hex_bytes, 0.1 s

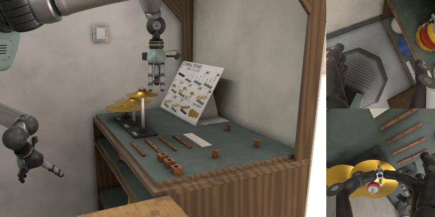R -27 213 1273, 0 100 -1, -1 -1 -100, 9, tips 0 -16 128, 23 79 145, 0 11 130, -23 78 145. L -479 541 1135, 10 83 55, 99 -6 -9, 126, tips 0 76 145, 23 -74 147, 0 -74 147, -23 -74 147. Base. Camera 1254, 0 24 97, 100 1 0

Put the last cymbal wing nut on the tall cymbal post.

75879C7997FF80A722FFF800800800800800800800800800800800800800800800800800800000800800800800800800800800800800800800800800800
